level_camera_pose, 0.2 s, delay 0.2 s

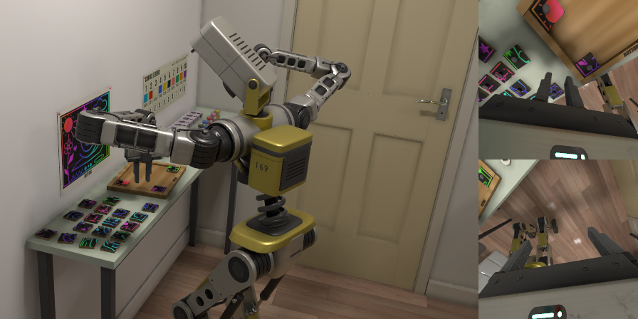R 119 649 1997, 0 100 0, 65 0 76, 110. L -253 828 1713, 0 100 0, 91 0 42, 26. Base. Camera 904, 3 39 92, 100 -9 0
R530662749500600500565500576110 L437707678500600500591500542026 B500500500

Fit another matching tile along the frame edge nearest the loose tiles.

L419707661500600500571500570026
